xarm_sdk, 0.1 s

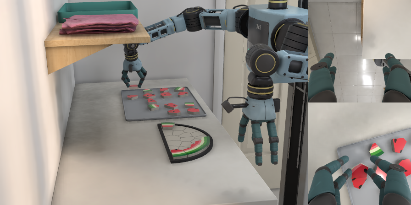R 510 -510 66, -9 -33 -94, -97 26 0, 47, tips 19 -32 131, 19 31 131, -19 26 134, -19 -26 133. L 281 479 162, 0 0 -100, 0 -100 0, 112, tips 19 66 131, 19 -66 131, -19 -66 131, -19 66 131. Base. Camera 637 1389 602, -11 -94 -32, -99 12 -2
right.set_servo_cartesian([509.8, -510.4, 66.1, 180.0, -20.2, -105.0])
right.set_gripper_position(359)
right.move_thumb(18.6, -32.0, 130.9)
right.move_index(18.6, 31.4, 130.9)
right.move_middle(-18.6, 25.8, 133.5)
right.move_ring(-18.6, -26.2, 133.5)
left.set_servo_cartesian([281.4, 479.2, 162.2, 179.9, 0.2, 0.0])
left.set_gripper_position(850)
left.move_thumb(18.6, 66.1, 131.0)
left.move_index(18.6, -66.1, 131.0)
left.move_middle(-18.6, -66.1, 131.0)
left.move_ring(-18.6, 66.1, 131.0)
base.move(0.0, 0.0, 0.0)

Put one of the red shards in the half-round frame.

right.set_servo_cartesian([485.4, -435.0, 70.9, 179.5, -19.8, -74.8])
right.set_gripper_position(361)
right.move_thumb(18.6, -32.3, 131.0)
right.move_index(18.6, 31.7, 131.0)
right.move_middle(-18.6, 12.8, 130.8)
right.move_ring(-18.6, -13.1, 130.9)
left.set_servo_cartesian([281.4, 479.2, 162.2, 180.0, 0.1, 0.0])
base.move(-0.1, 0.0, 0.0)
